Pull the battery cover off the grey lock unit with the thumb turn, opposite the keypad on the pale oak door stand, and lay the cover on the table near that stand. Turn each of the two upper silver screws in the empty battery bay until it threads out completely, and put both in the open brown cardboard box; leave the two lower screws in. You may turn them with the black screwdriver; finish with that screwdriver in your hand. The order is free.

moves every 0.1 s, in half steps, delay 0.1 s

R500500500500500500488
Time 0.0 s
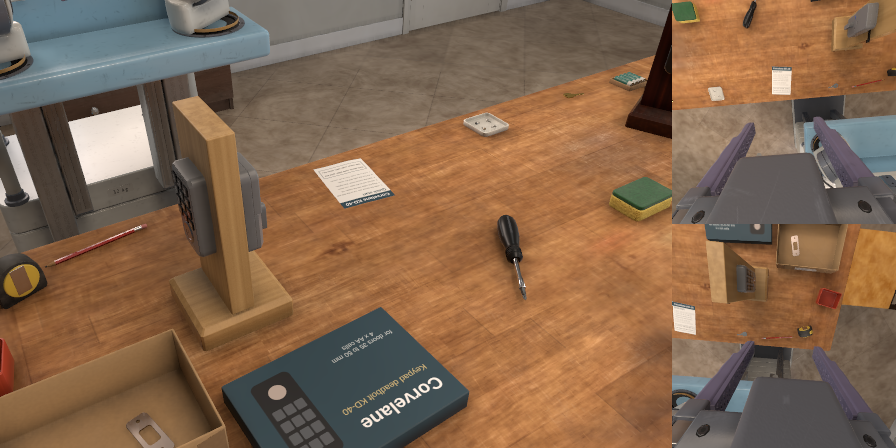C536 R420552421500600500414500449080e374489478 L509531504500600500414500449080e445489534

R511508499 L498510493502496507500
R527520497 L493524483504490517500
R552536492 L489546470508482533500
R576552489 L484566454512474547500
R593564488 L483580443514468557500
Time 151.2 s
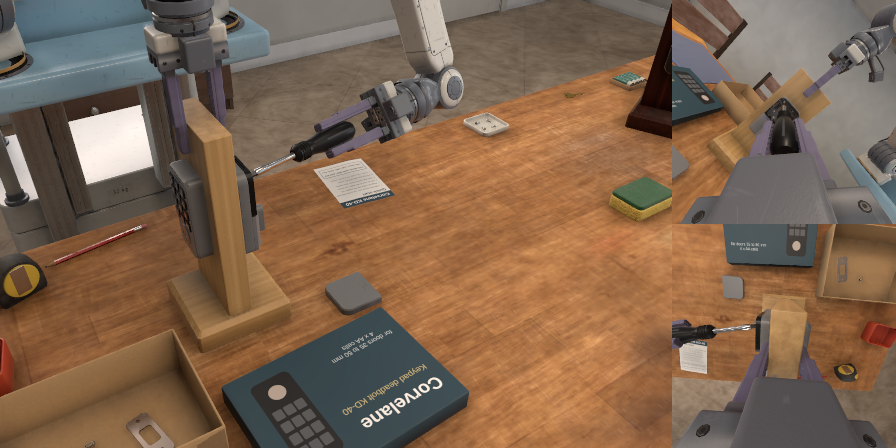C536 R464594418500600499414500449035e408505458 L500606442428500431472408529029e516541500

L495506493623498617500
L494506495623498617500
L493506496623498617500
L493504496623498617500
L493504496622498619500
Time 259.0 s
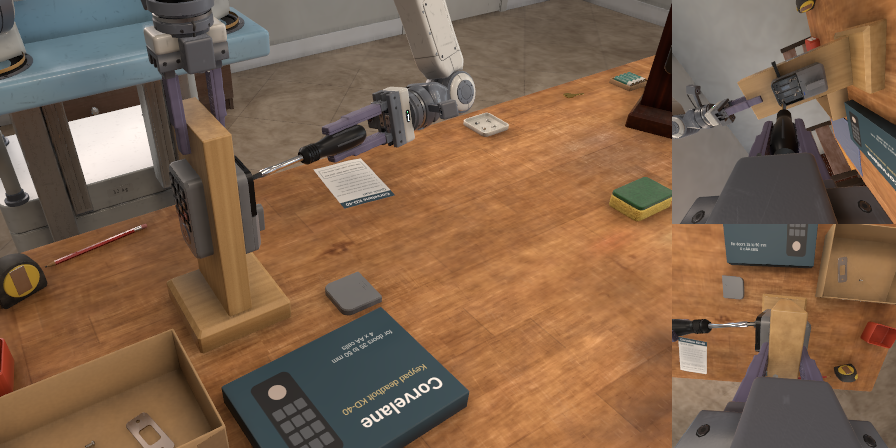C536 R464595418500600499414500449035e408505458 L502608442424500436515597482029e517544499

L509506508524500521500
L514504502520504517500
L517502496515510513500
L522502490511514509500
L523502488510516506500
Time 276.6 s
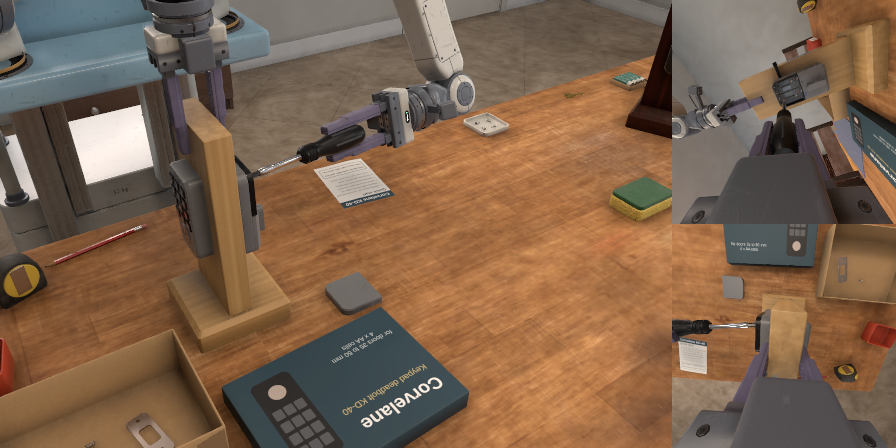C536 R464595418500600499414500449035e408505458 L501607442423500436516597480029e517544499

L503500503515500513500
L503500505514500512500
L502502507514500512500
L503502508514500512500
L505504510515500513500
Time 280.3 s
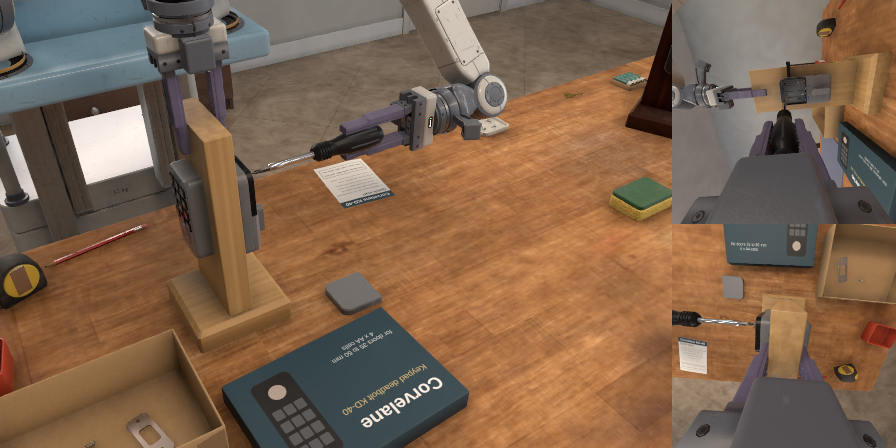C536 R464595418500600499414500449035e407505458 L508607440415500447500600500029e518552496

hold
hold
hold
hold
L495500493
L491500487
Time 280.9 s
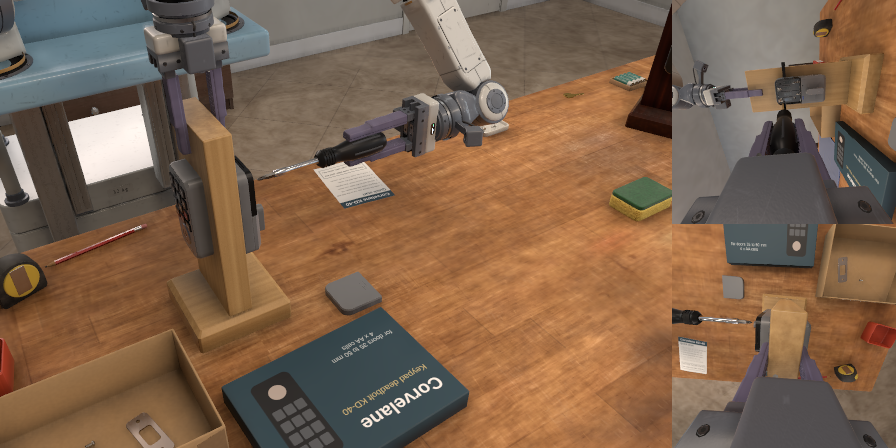C536 R464595418500600499414500449035e408505458 L508609440415500447500600500029e519554496

L485500484
L485500487
L487498491
L488498492
L492494493
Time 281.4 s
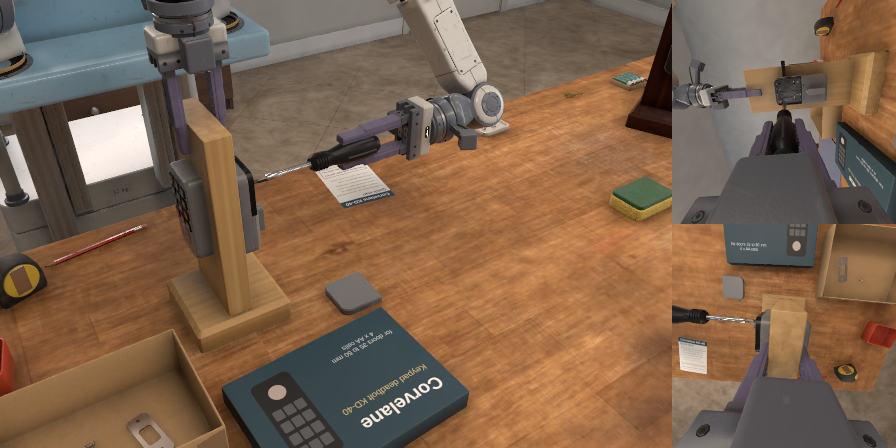C536 R464595418500600499414500449035e408505458 L505609438415500447500600500029e518553495

L495492496
L498488499
L500486500
L500484500
L500484500
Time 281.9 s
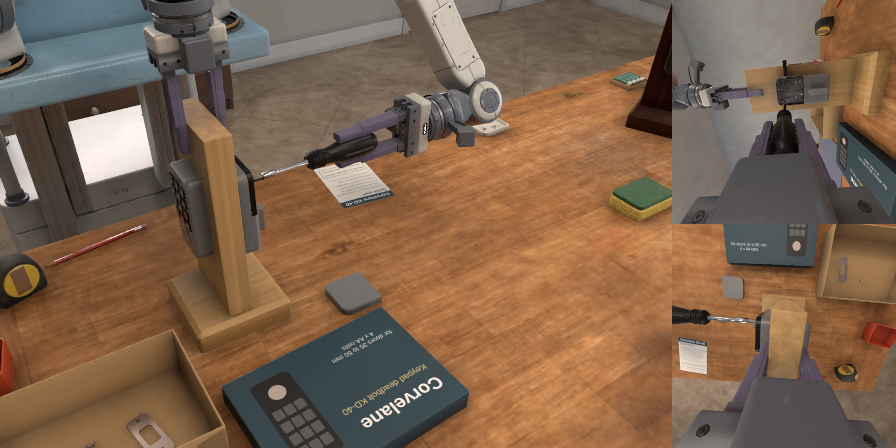C536 R464595418500600499414500449035e408505458 L505607438415502447501600501029e517550495

L500484500
L500484500
L500486500
hold
hold
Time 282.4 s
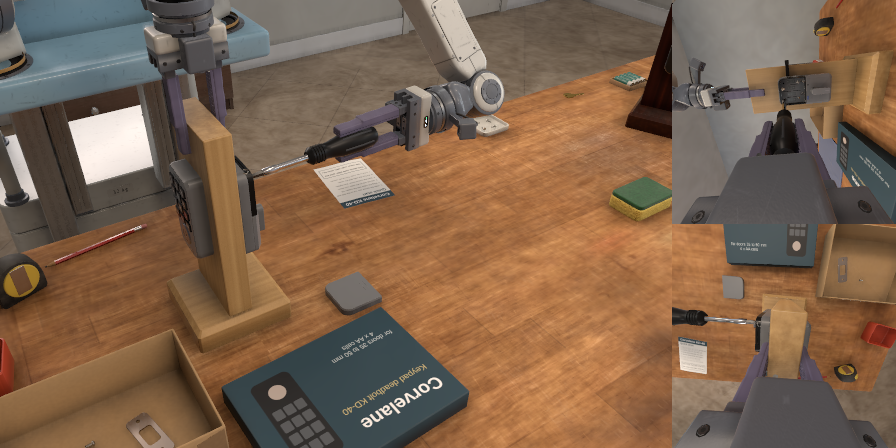C536 R464595418500600499414500449035e407505458 L505605438415504447503600502029e516548495

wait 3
L500496497
L498496496
L495496493
L492496493
L491496492
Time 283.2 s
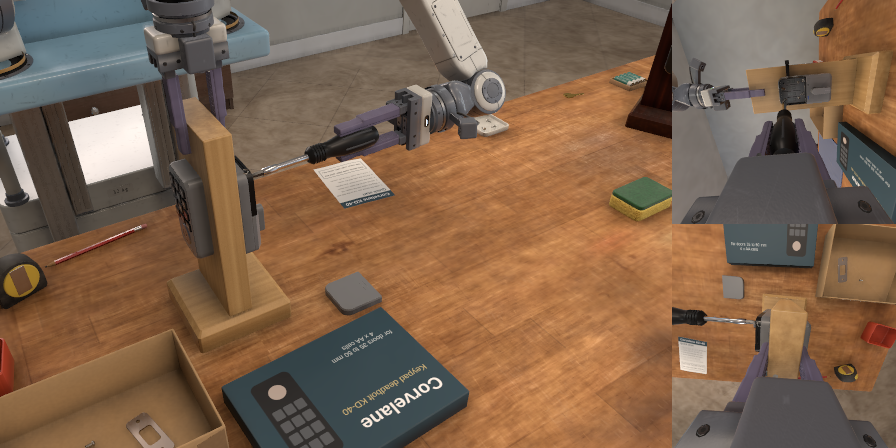C536 R464595418500600499414500449035e407505458 L505605437415504447503600502029e516548495

L489494491
L489494491
hold
hold
hold
R500512506 L494496495
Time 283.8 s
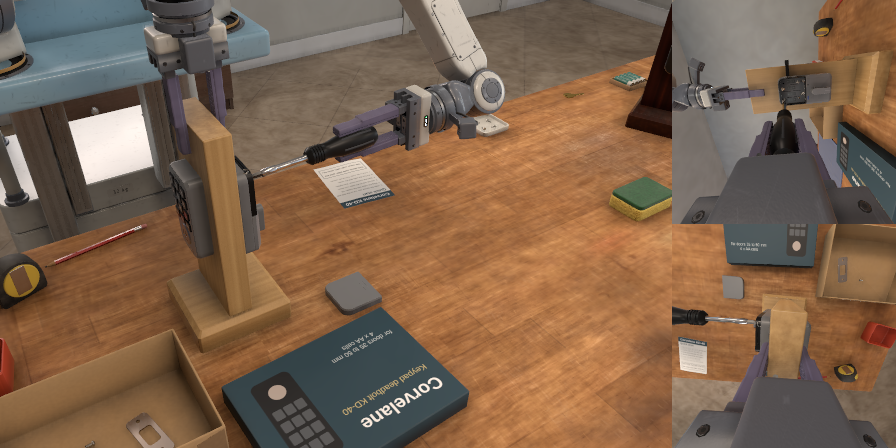C536 R464595418500600499414500449035e407505458 L505605437415504447503600502029e516548495

L498494499
L501494498
L501494498
L503494497
hold
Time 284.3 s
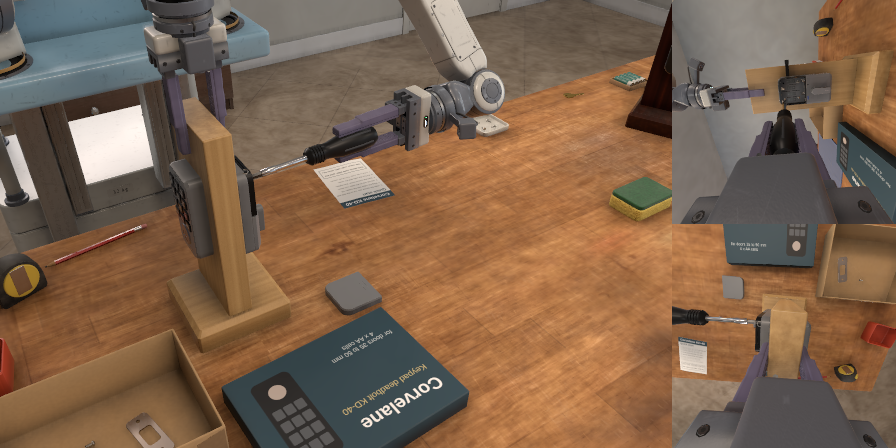C536 R464595418500600499414500449035e407505458 L505605437415504447503600502029e516548494

hold
hold
hold
hold
L503496500
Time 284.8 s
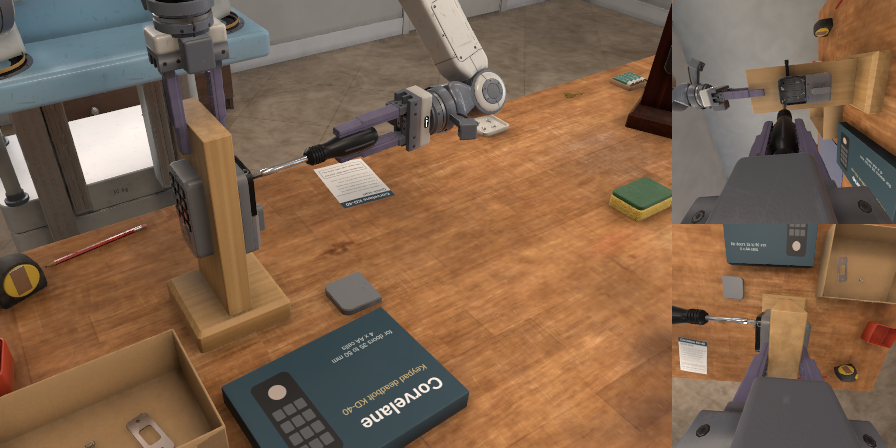C536 R464595418500600499414500449035e407505458 L505605437415504448503600502029e516548494

L504496501
hold
hold
L496498502
L494498500
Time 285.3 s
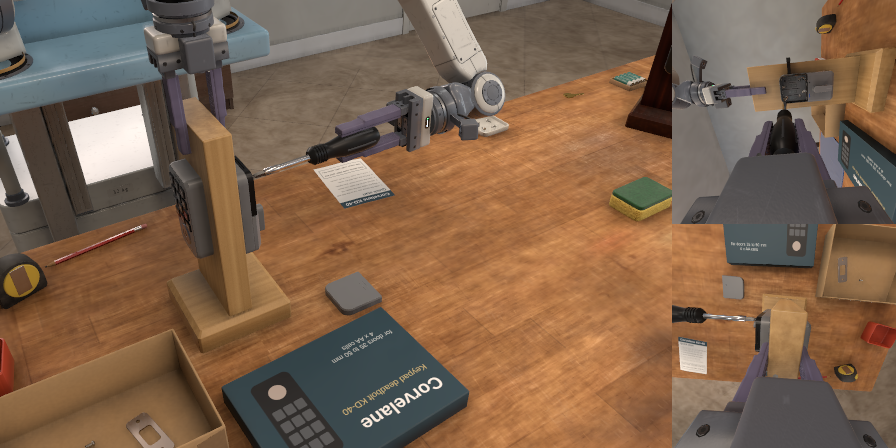C536 R464595418500600499414500449035e408505458 L505605437416502446502600501029e516549495

L493498499
hold
L491498498
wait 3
L500502500
L506506502
L509516505
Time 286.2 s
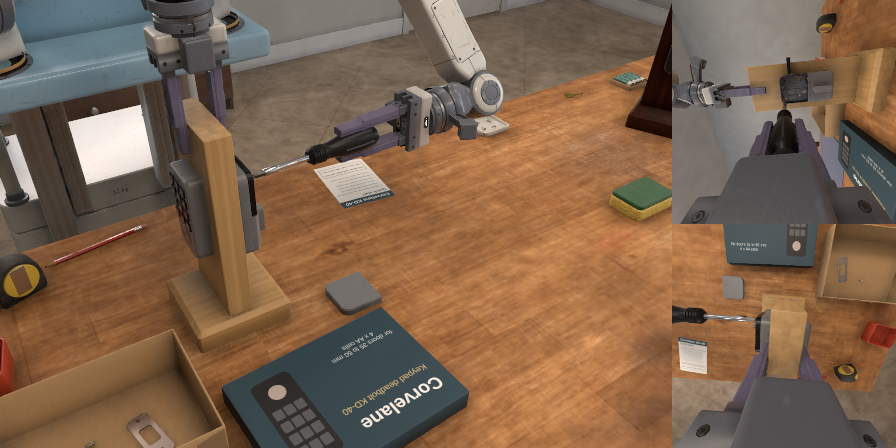C536 R464595418500600499414500449035e408505458 L505605437416502446501600501029e516549495

L510524506494502500500
L508524507482502490500
L506516505466500478500
L503510505454500471500
L502506504448500468500
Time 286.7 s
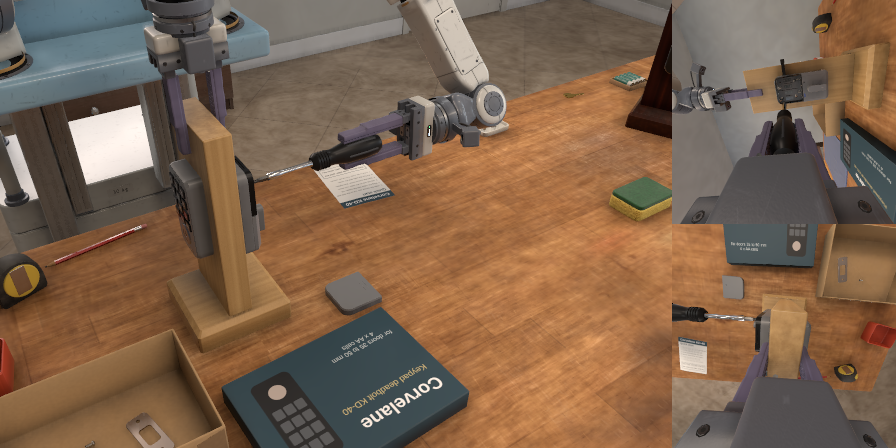C536 R464595418500600499414500449035e408505458 L506608438415500447506599489029e518554495

L494504500460500476500
L487502494
L482500490
L481498489
L485498493
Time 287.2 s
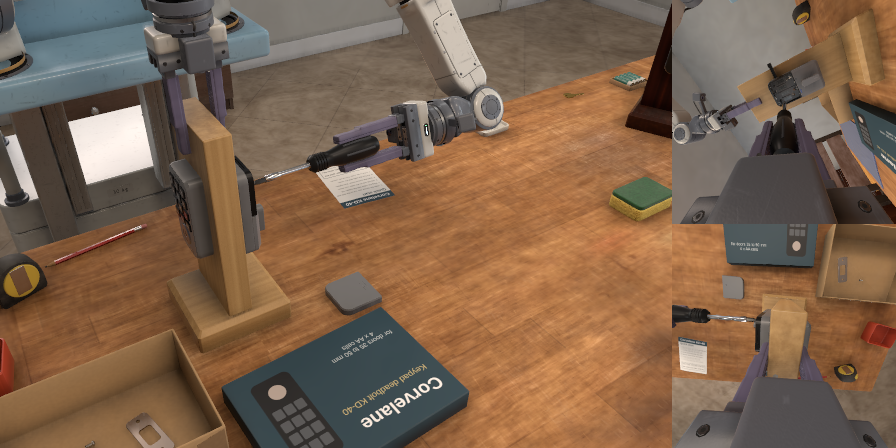C536 R464595418500600499414500449035e408505458 L505609437415499447518593469029e517553494

hold
hold
L498500499
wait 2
L498496499
L498492499
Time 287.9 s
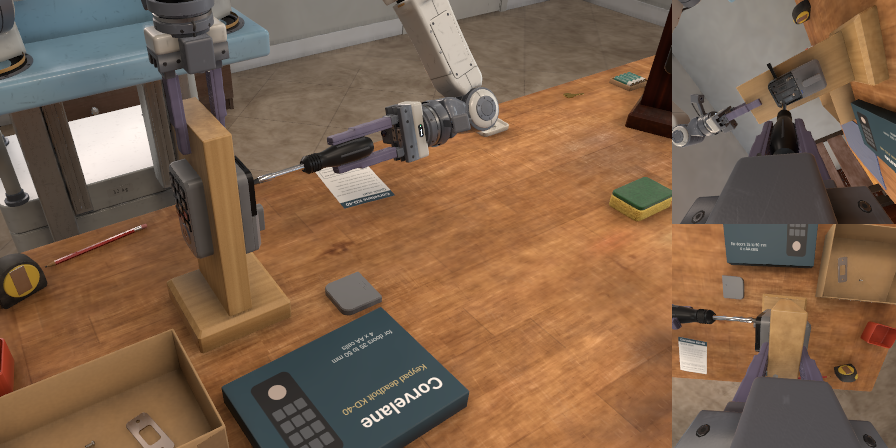C536 R464595418500600499414500449035e408505458 L503609436415499447519593469029e517553493

L498488499
L498484499
L497482500
L497482500
L497484500
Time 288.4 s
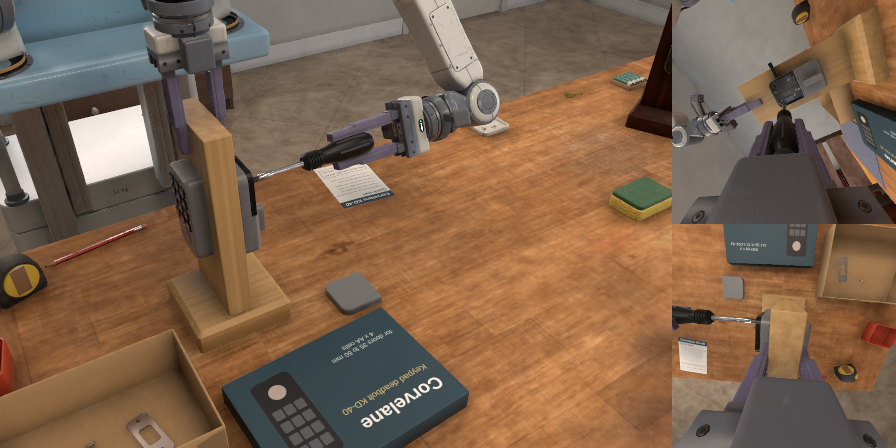C536 R464595418500600499414500449035e407505458 L503607436415502447521593471029e516550494

hold
hold
hold
hold
L498492499
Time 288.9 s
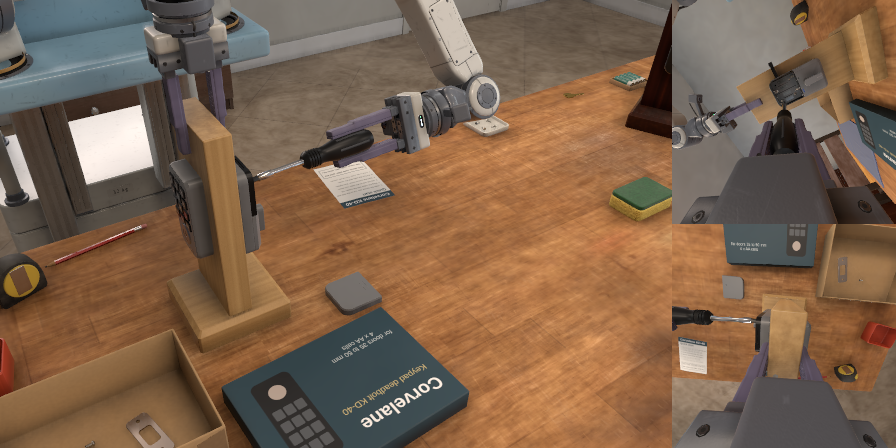C536 R464595418500600499414500449035e407505458 L503607436416503447522593472029e516548494

L500490497
L501490496
L501490496
L501494496
hold
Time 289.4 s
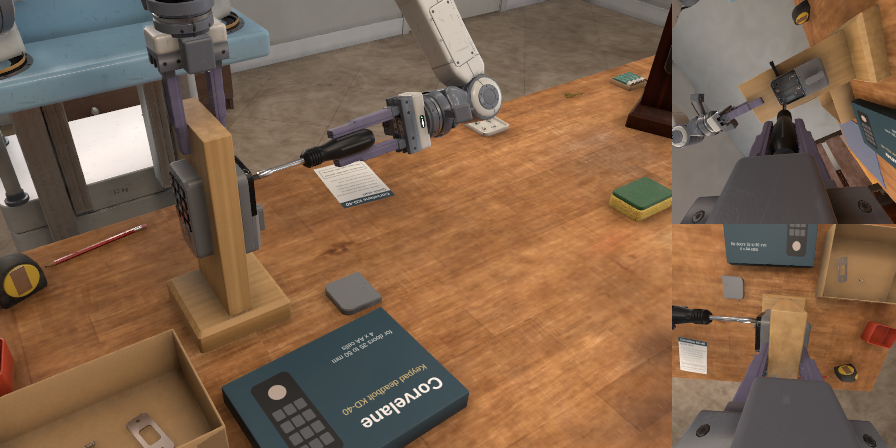C536 R464595418500600499414500449035e407505458 L504606436415502447521593471029e516549494

hold
hold
hold
L498494499
L497494500
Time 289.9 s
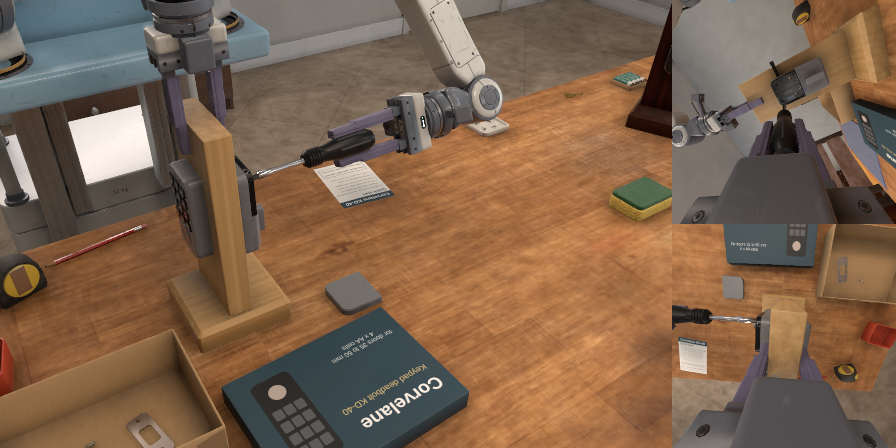C536 R464595418500600499414500449035e408505458 L504606436415502448521593471029e516550493

L495492503
L496492505
hold
hold
hold
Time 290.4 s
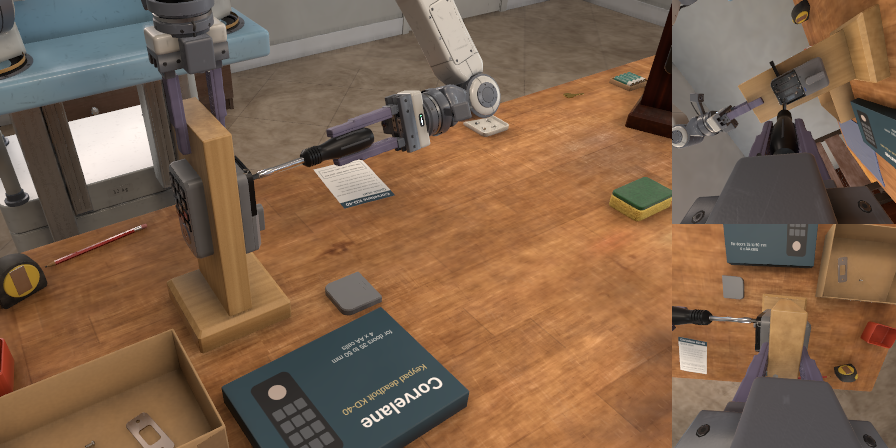C536 R464595418500600499414500449035e407505458 L503606436416503446522593471029e516548494

L499494502
L502494504
L503494505
L505494507
L508494507
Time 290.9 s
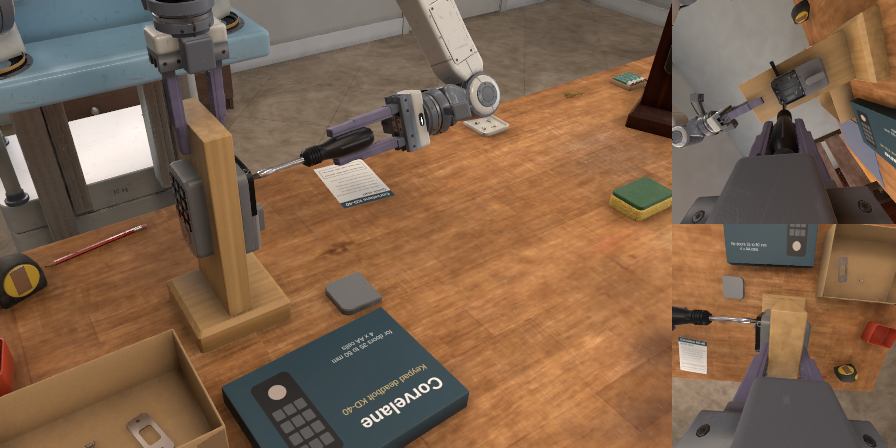C536 R464595418500600499414500449035e408505458 L504606437416503446522593471029e516548494

L508494507
L508494507
L506494505
L506494505
hold
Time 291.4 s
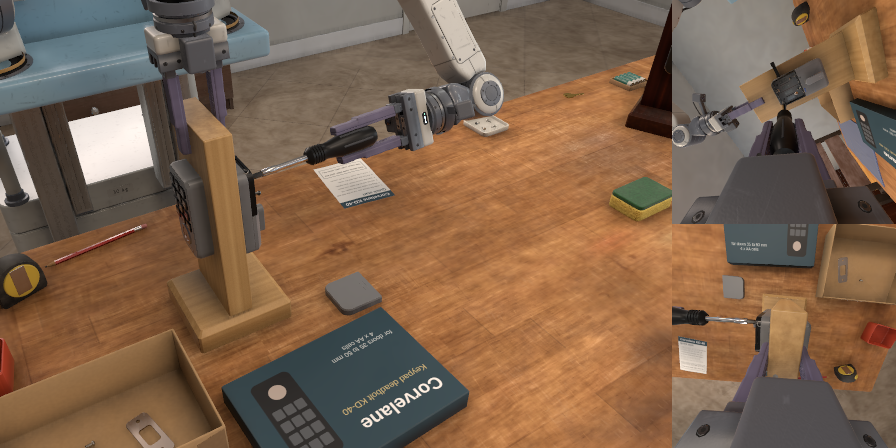C536 R464595418500600499414500449035e408505458 L505606438415503447521593471029e516549495

hold
hold
hold
hold
hold
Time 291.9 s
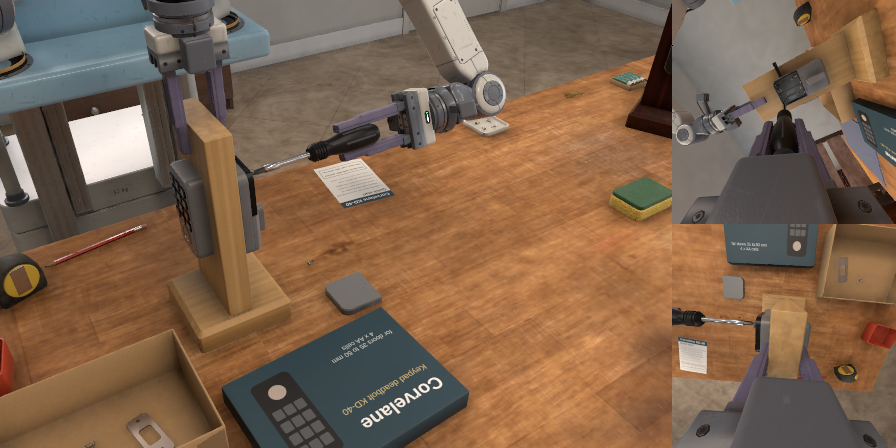C536 R464595418500600499414500449035e408505458 L506605438415501447520593470029e517550495

hold
hold
hold
R499506504 L497512497
R499502502502500501521 L501524498
R499500502 L513526506
